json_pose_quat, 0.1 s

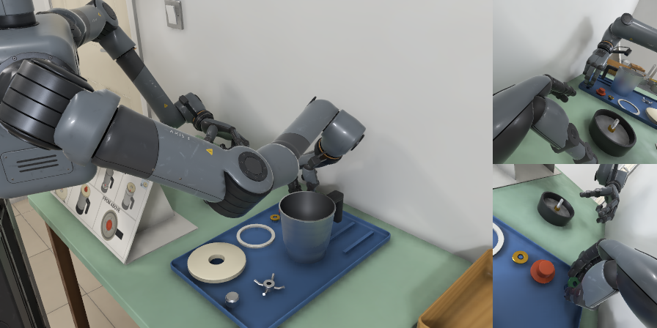R 584 17 35, 0 -1 -100, -32 95 -1, 17, tips 17 31 123, 25 64 124, 6 65 124, -13 41 62. L 455 246 67, -27 -79 -55, -92 38 -9, 96, tips 17 13 122, 29 -106 123, 6 -107 125, -13 -40 67. Base. Camera 140 -845 618, 29 84 -45, 94 -35 -4
{"right": {"position": [0.584, 0.017, 0.035], "rotation": [0.000, 0.161, -0.987, 0.003], "gripper": 0.017, "thumb": [0.017, 0.031, 0.123], "index": [0.025, 0.064, 0.124], "middle": [0.006, 0.065, 0.124], "ring": [-0.013, 0.041, 0.062]}, "left": {"position": [0.455, 0.246, 0.067], "rotation": [0.370, 0.472, -0.744, 0.294], "gripper": 0.096, "thumb": [0.017, 0.013, 0.122], "index": [0.029, -0.106, 0.123], "middle": [0.006, -0.107, 0.125], "ring": [-0.013, -0.040, 0.067]}, "base": [0.000, 0.000, 0.000]}

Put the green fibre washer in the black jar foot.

{"right": {"position": [0.578, 0.022, 0.057], "rotation": [0.001, 0.161, -0.987, 0.003], "gripper": 0.002, "thumb": [0.017, 0.036, 0.122], "index": [0.025, 0.062, 0.124], "middle": [0.006, 0.061, 0.123], "ring": [-0.013, 0.041, 0.059]}, "left": {"index": [0.029, -0.106, 0.124]}}
